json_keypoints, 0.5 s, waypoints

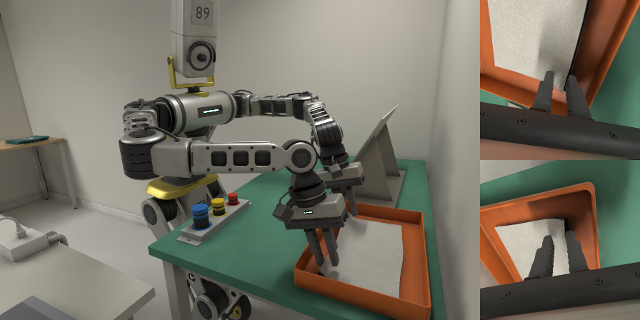R 591 -214 37, 26 3 -96, -96 -11 -26, 18. L 566 5 38, 26 3 -97, -96 -11 -26, 18. Base. Camera 757 -666 366, -61 75 -25, 79 61 -7
{"right": {"points": [559.3, -218.1, 153.0, 609.2, -212.0, 42.3, 572.3, -216.2, 32.2]}, "left": {"points": [534.8, 1.6, 154.1, 547.3, 3.4, 33.2, 584.1, 7.4, 43.2]}, "base": [0.0, 0.0, 0.000]}

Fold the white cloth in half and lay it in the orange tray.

{"right": {"points": [531.3, -217.8, 224.8, 601.4, -209.4, 119.7, 524.2, -218.0, 98.4]}, "left": {"points": [506.5, 1.1, 224.3, 498.9, 0.8, 98.0, 576.2, 9.3, 119.0]}, "base": [-0.4, 0.0, 0.000]}
